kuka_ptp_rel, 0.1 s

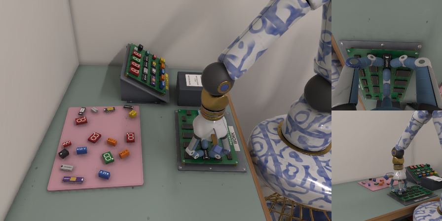R joints -17 14 -2 128 0 40 43, 380 88 26, -4 -2 -100, 88 -47 -3, 19, tips 0 -16 134, 14 10 131, -17 10 133. Torso joints 483. Base. Camera 524 604 594, -3 -78 -63, -100 0 6

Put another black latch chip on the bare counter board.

GRIP(15.7)
SET_thumb({thumb_x 0.0, thumb_y -0.2, thumb_z 0.9})
SET_index({index_x -0.2, index_y 0.9, index_z 0.2})
